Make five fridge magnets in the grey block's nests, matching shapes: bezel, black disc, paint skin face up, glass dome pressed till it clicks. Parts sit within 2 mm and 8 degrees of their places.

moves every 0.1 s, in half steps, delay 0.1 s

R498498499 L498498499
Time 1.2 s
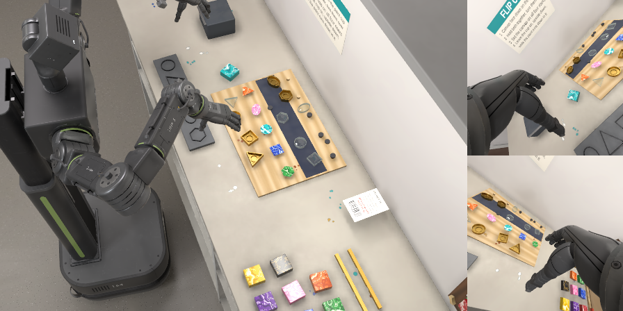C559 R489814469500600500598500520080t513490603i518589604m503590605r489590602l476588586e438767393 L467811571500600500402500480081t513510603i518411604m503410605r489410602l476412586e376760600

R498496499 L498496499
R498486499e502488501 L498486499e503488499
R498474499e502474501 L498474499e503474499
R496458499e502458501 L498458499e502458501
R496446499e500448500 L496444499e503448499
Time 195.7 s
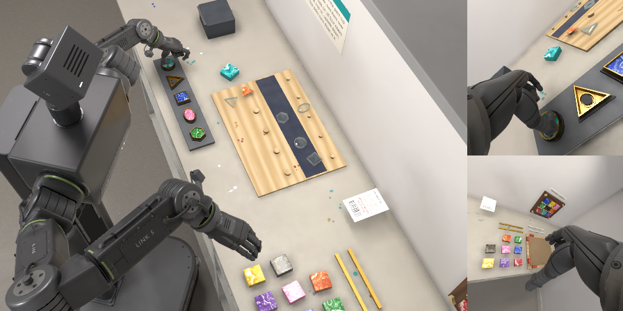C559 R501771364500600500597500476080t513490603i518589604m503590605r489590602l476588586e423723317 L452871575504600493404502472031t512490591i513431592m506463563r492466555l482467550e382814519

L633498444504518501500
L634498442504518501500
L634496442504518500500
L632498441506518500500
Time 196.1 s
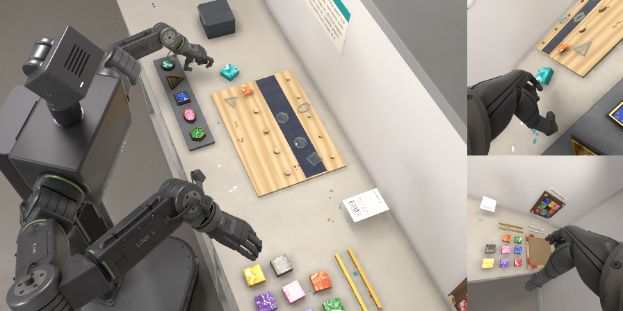C559 R501771364500600500597500476080t513490603i518589604m503590605r489590602l476588586e423723317 L471871567502600495402501481031t512490591i513431592m506463563r492466555l482467550e389817523

L632496441506518500500
L632496441506518502500
L629498442504518501500
L618504449504516501500
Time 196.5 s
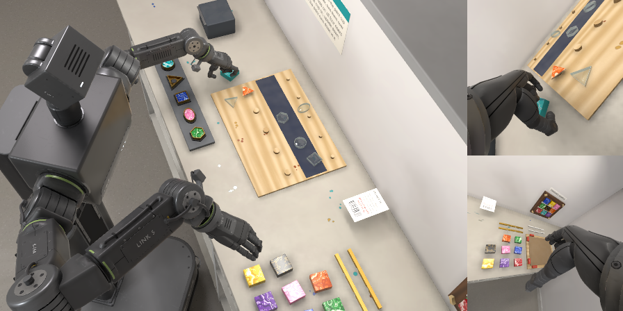C559 R501771364500600500597500476080t513490603i518589604m503590605r489590602l476588586e423723317 L492871558501600498400501490031t512490591i513431592m506463563r492466555l482467550e402821527

L603510456504514500500
L570522469503510499500
L539528481
L514524491
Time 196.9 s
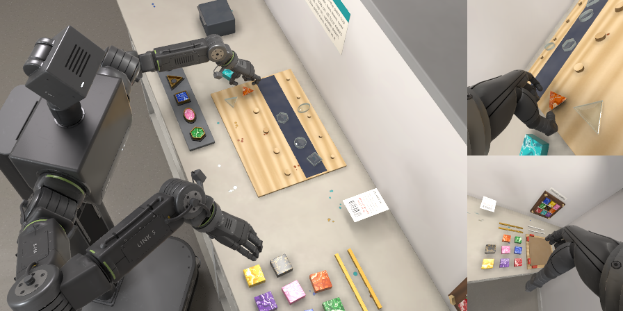C559 R501771364500600500597500476080t513490603i518589604m503590605r489590602l476588586e423723317 L510873551500600500400500499031t512490591i513431592m506463563r492466555l482467550e416823530

L503514497
hold
hold
hold
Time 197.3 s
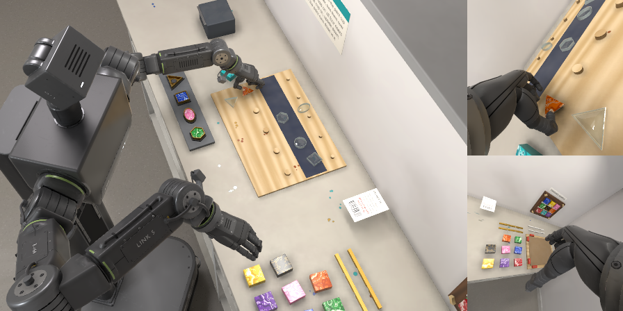C559 R501771364500600500597500476080t513490603i518589604m503590605r489590602l476588586e423723317 L512876550500600500400500500031t512490591i513431592m506463563r492466555l482467550e418824529

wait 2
L499502497502500501500
L498508495
L498512495
L497514497t500498500i500502500
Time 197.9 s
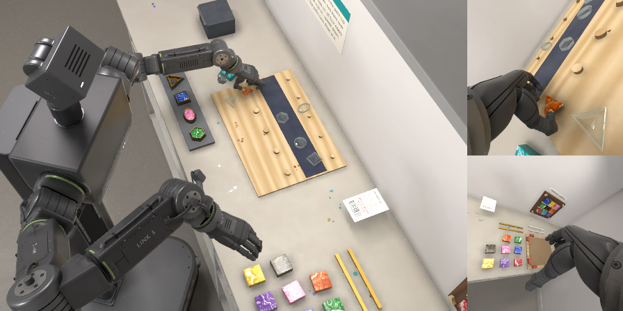C559 R501771364500600500597500476080t513490603i518589604m503590605r489590602l476588586e423723317 L512877550500600500400500500031t512490591i513431592m506463563r492466555l482467550e419824529

L498512499t501495500i501504500
Li501505500
Lt501495500i501505500
Li500505500
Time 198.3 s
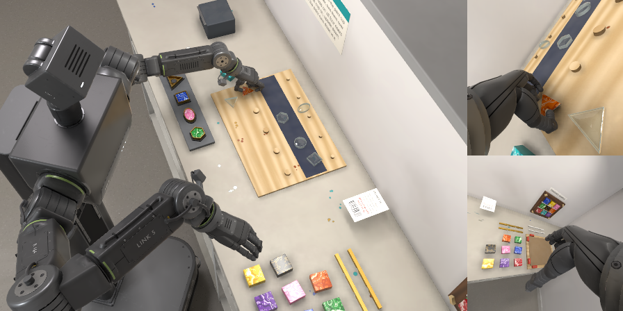C559 R501771364500600500597500476080t513490603i518589604m503590605r489590602l476588586e423723317 L512879549500600500400500500025t513487591i513435592m506463563r492466555l482467550e419824528

Li500505500
Lt500501499i500502499
Lt500498499i501504498m500500498r500500498l501500499
Lm500500497l501500498
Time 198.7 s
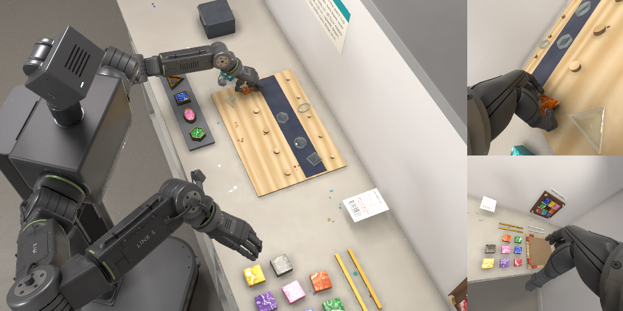C559 R501771364500600500597500476080t513490603i518589604m503590605r489590602l476588586e423723317 L512879549500600500400500500023t513486591i513438592m506463563r492466555l482467550e419824528

Lt500495499i501505499r500500497
Lm500500497l500500498
Lr500500498l500500498
Lt500497499m500500497r500500498
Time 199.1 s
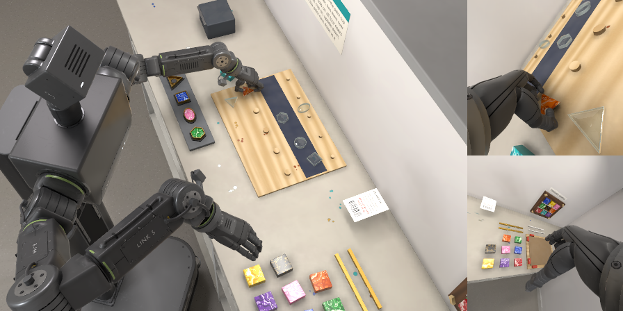C559 R501771364500600500597500476080t513490603i518589604m503590605r489590602l476588586e423723317 L512879549500600500400500500022t514485591i514437592m506463559r492466552l483467547e419824528

L498498499r500500498l500500498
L498494499
L496484499m500500498r499499498l500499499
L494466500
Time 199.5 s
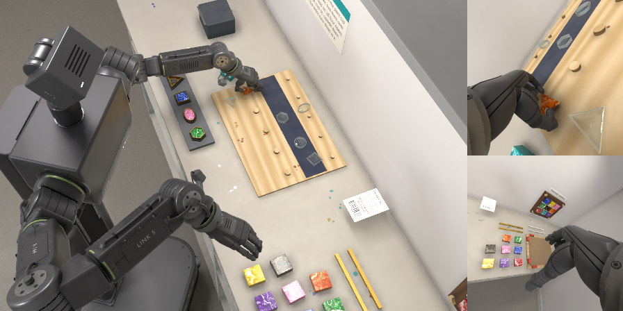C559 R501771364500600500597500476080t513490603i518589604m503590605r489590602l476588586e423723317 L512879549500600500400500500022t514485591i514438592m506463556r492467550l482467545e419824528

L475456503500498500500
L448452508500492500500
L417462515500488500500t499496499m500499499r500499499l500499499
L392476519500484500500e406492477
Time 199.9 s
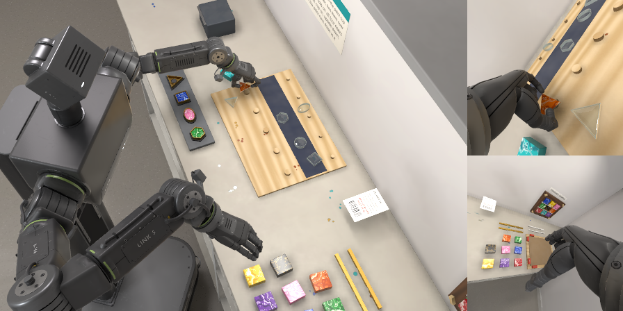C559 R501771364500600500597500476080t513490603i518589604m503590605r489590602l476588586e423723317 L507873550500600500400500498022t514485591i514438592m506463555r491466549l482466545e415823529

L376488523500482500500e397492467
L368496525499480502500
L366498526499480502500
L367500524499480502500
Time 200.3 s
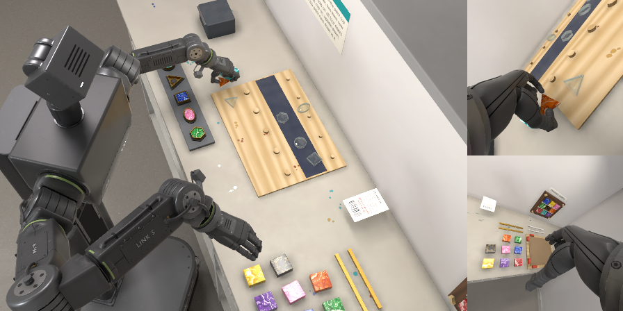C559 R501771364500600500597500476080t513490603i518589604m503590605r489590602l476588586e423723317 L488871554500600500401500488023t513485591i514438592m506462554r492465548l482465544e399822525

L367500524499482502500
L365500523499480502500
L369498523502482501500
L380498523502482501500
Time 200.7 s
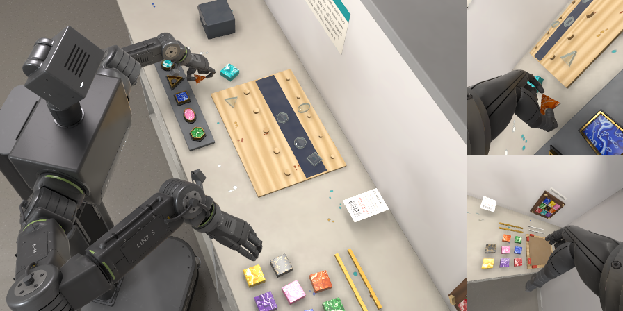C559 R501771364500600500597500476080t513490603i518589604m503590605r489590602l476588586e423723317 L467871558499600500403499477023t513485591i514438592m506462554r492465548l482465544e383817518

L401500518502486501500
L427506513499490502500
L454508508499494502500
hold
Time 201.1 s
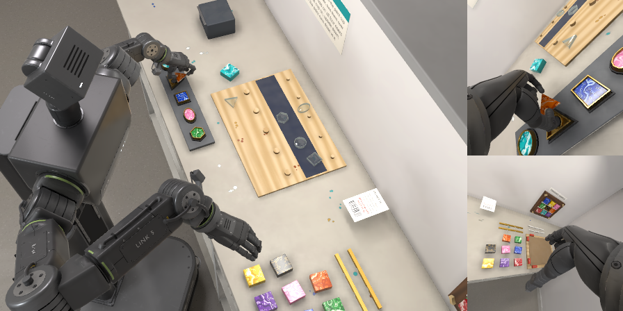C559 R501771363500600500597500476080t513490603i518589604m503590605r489590602l476588586e423723317 L452871560499600500405499470023t513485591i514438592m506462554r492465548l482465544e373812511

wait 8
L500500500
hold
hold
L490502503499498497500
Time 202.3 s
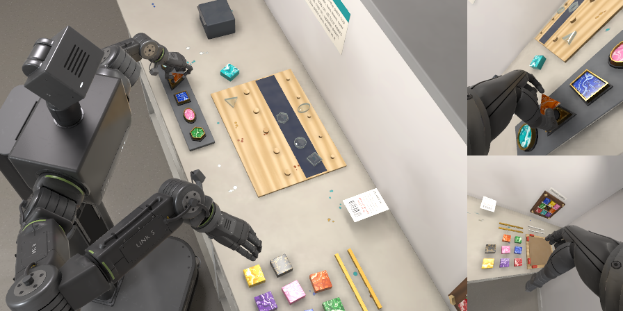C559 R501771364500600500597500476080t513490603i518589604m503590605r489590602l476588586e423723317 L450872561498600500405498469023t513485591i514438592m506462554r492465548l482465544e372812510

L481506505498496495500
L476514506496496494500
L481518504
L489522502
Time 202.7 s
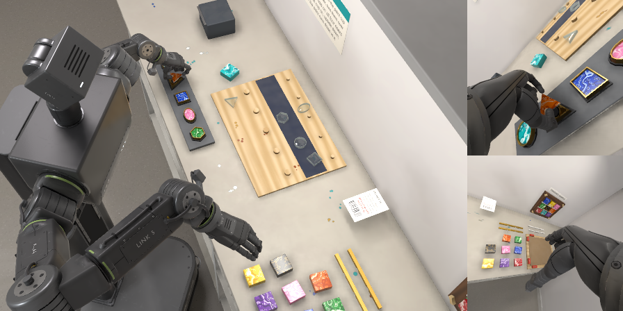C559 R501771364500600500597500476080t513490603i518589604m503590605r489590602l476588586e423723317 L449872561500600499405500468023t513485591i514438592m506462554r492465548l482465544e371811509

L496520500t500497499i500504498
L498514499t500499500i500501500
L498508499t500501500i500499500
L498504499t500502500
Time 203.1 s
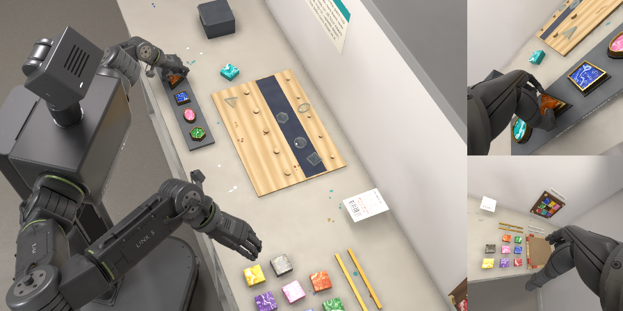C559 R501771364500600500597500476080t513490603i518589604m503590605r489590602l476588586e423723317 L447876562501600498406500467023t513485591i514437592m506462554r492465548l482465544e372812509

Lt500503500i500497500
Li500496500m500501504r500500502l500500501
Lt499501500
hold
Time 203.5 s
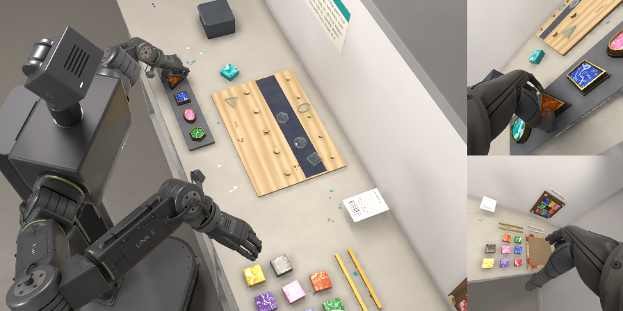C559 R501771363500600500597500476080t513490603i518589604m503590605r489590602l476588586e423723317 L447876562501600498406500467026t513488591i514435592m506463555r492465549l482465544e372812509

Lt499501500r500500502l500500501
Ll500500501
Lt500501500r500501501
hold
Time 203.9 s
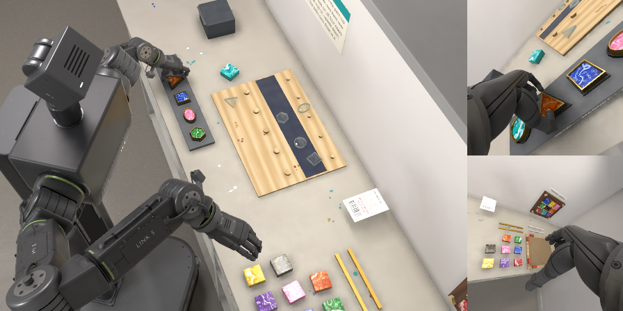C559 R501771363500600500597500476080t513490603i518589604m503590605r489590602l476588586e423723317 L447876562501600498406500467028t512488591i514433592m506463558r492465551l481465546e372812509

Lt501500500
hold
L500492500
L500478500
L500466500m500500501r500500501l500500501
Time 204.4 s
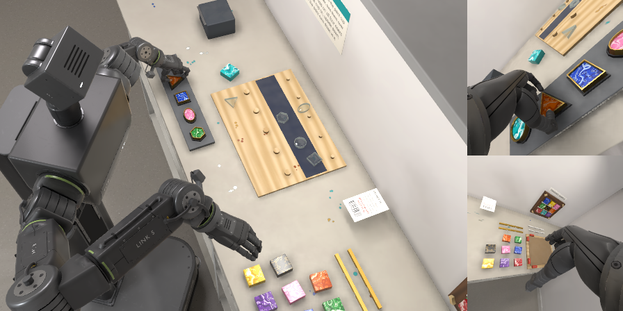C559 R501771364500600500597500476080t513490603i518589604m503590605r489590602l476588586e423723317 L447876562501600498406500467028t513488591i514433592m506463558r492466551l481465546e372812509

L498460499i499500500m500500503r500500502
L498466499l501502503
Lm500500503r500500502
Lr500500502l501501502
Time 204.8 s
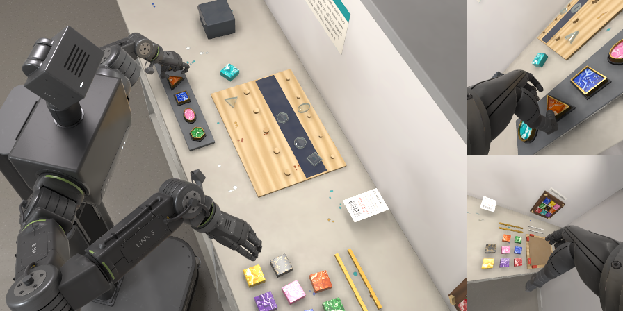C559 R501771364500600500597500476080t513490603i518589604m503590605r489590602l476588586e423723317 L447871562501600498406500467028t513488591i513433592m506463560r492466553l482466547e370810509

Ll500500501
Lr500500501l500500501
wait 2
Lt501501503i500498504m499500504
Lt502506509i502491510m499496519
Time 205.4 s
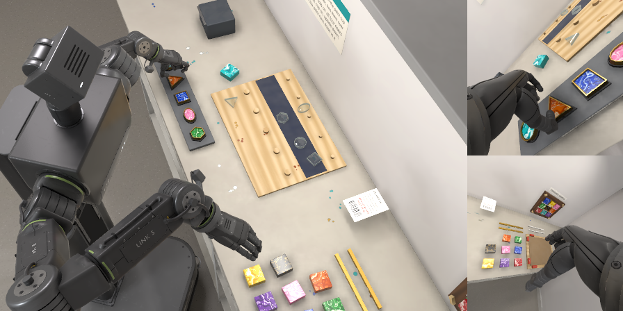C559 R501771364500600500597500476080t513490603i518589604m503590605r489590602l476588586e423723317 L447870562501600498406500467028t513488591i513433592m506463562r492466555l482467550e370810509

Lt502514512i503483512m499481535
Lt500519509i504483507m500454536
Lt499515503i505492502m499456522
Lt498508500i504496500m502467507
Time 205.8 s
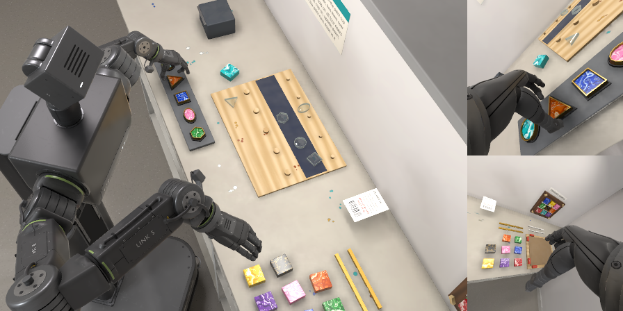C559 R501771364500600500597500476080t513490603i518589604m503590605r489590602l476588586e423723317 L447870562501600498406500467070t515505604i516413605m504433603r492466555l482467550e370810509

Li503498500m501485500
hold
hold
L510492495500496500500t500493501i500502501m500503500
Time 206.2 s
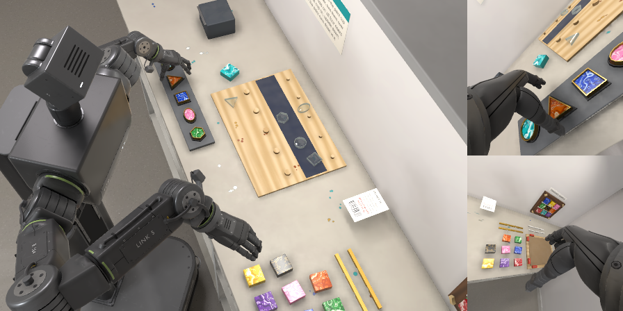C559 R501771364500600500597500476080t513490603i518589604m503590605r489590602l476588586e423723317 L447870562501600498406500467081t513510603i520411604m505410605r492466555l482467550e370810509

L526484488500494500500t500487501i500508501m500509500
L557484475500486500500t500485501i500512501m500512500e524534492
L588490461500482500500t500488500i500512500m500512500e547558488
L613496451500476500500t500495500i500510500m500512500
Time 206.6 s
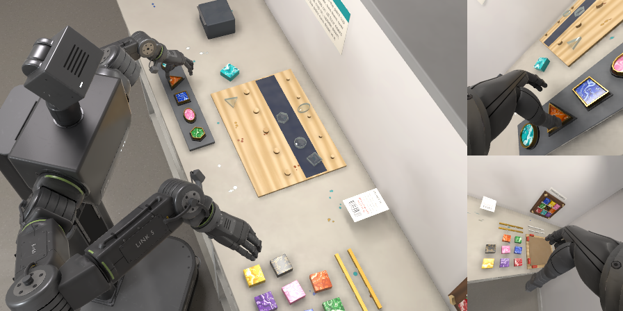C559 R501770364500600500597500476080t513490603i518589604m503590605r489590602l476588586e423723317 L452868559501600498407500463063t513496605i520422606m505421605r492466555l482467550e371811509

L625496447502472501500t500497500i500499500m500501500
L630496445502472501500t500491500i500502500m500502500r500500499e587568503
L630496445502472501500t500497500m500502500r500500501e586550522
L628496444502472501500m500505500e595548521
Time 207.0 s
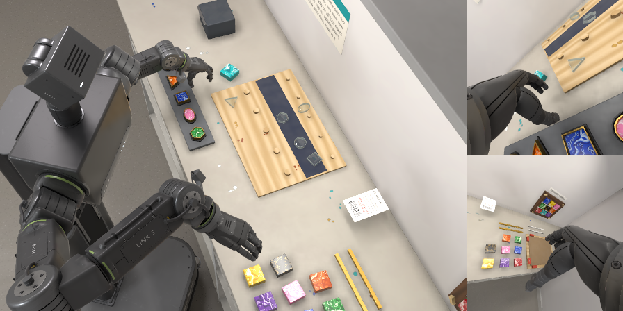C559 R501771363500600500597500476080t513490603i518589604m503590605r489590602l476588586e423723317 L472868551500600498413500450050t513489605i520426606m505427605r492466555l482467550e383823507

L623498447503472499500i500504500m500504500r500500501
L610504452503474499500t500497500i500501500m500501500r500500499
L590514462503478499500t500492499i500503499m500502499r500500497l500500498
L559526474t499500500i500500499m500501500r500500499l500500501
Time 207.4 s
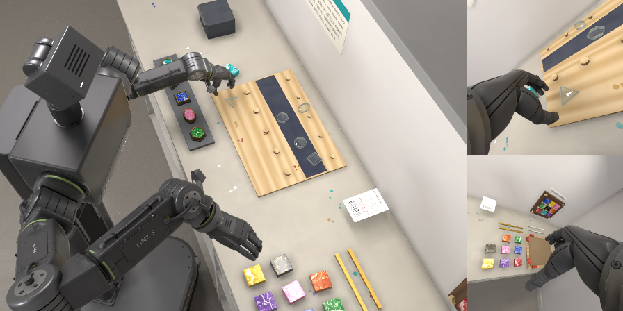C559 R501771364500600500597500476080t513490603i518589604m503590605r489590602l476588586e423723317 L493869542500600500423500437043t513486604i520430605m505431605r492466555l482467549e403834507

L532532484t500503500i500502500r500500501l500500501
L511526494500498500500
hold
hold
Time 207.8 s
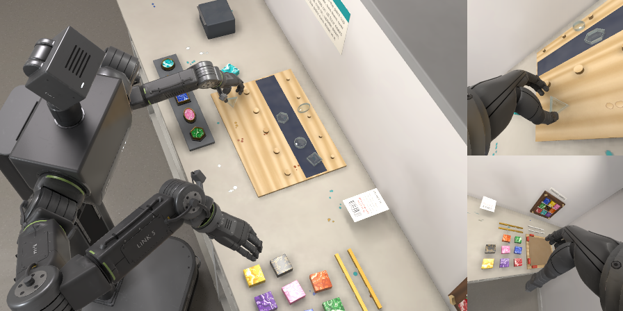C559 R501771363500600500597500476080t513490603i518589604m503590605r489590602l476588586e423723317 L497873540500600500425500434044t513489604i520432605m505432605r492466555l482467550e407836505

Lt500498500i500502500m500502500
Lt500495500r500500499l501500499
Lt500498500r500501500l501500500
Lt500496500i500502500m500502500r500500499
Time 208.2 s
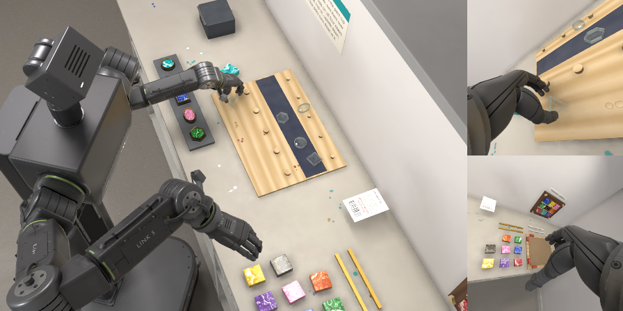C559 R501771363500600500597500476080t513490603i518589604m503590605r489590602l476588586e423723317 L497873540500600500425500434040t513486604i520434605m505433605r492466555l482467550e407836505

Lt500501500i500501500m500501500r500500501
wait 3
L498510499
L498520499
L498524499
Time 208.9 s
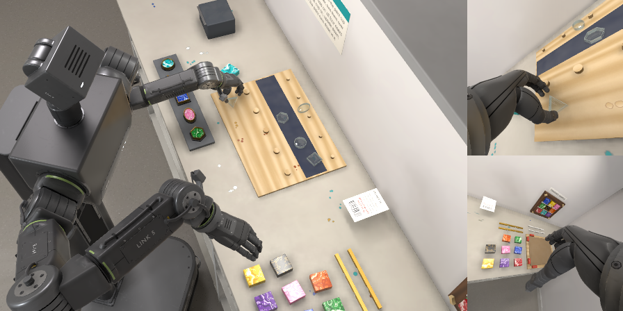C559 R501771363500600500597500476080t513490603i518589604m503590605r489590602l476588586e423723317 L497873540500600500425500434039t513487604i520435605m505435605r492466556l483467550e407836505

L498524499t500498500i500503500m500503500
L498516499t500495500i500505500m500505500
L498510499i500505500m500505500
Lt500496500i500505500m500505500
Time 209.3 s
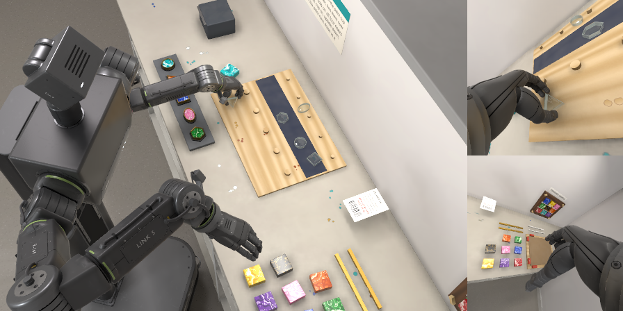C559 R501771363500600500597500476080t513490603i518589604m503590605r489590602l476588586e423723317 L497878540500600500425500434033t513484604i520438605m505438605r492466556l483467550e407836504

L497502501t500501500i500505500m500505500
Li500500499m500505500
Li500499500m501506500
Lt500495500i500502500m500501500r500500499
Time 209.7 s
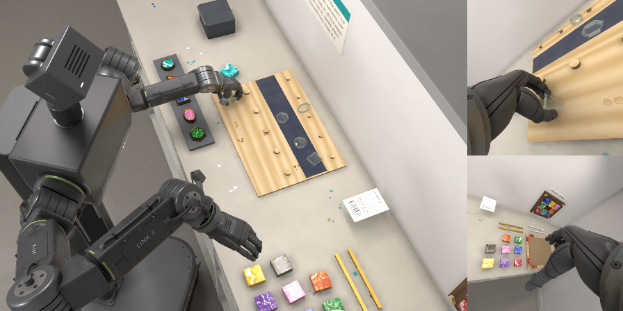C559 R501771363500600500597500476080t513490603i518589604m503590605r489590602l476588586e423723317 L497878540500600500425500434031t513485605i520441605m505443606r492466556l483467550e407836504

Lt500490499i499505500m500502499r500500498l500500498
Lm500502498r500500497
Lt500493498l500500498
Lt500494499i500504499r500500498l500500498
L500496500r500500498l500500498
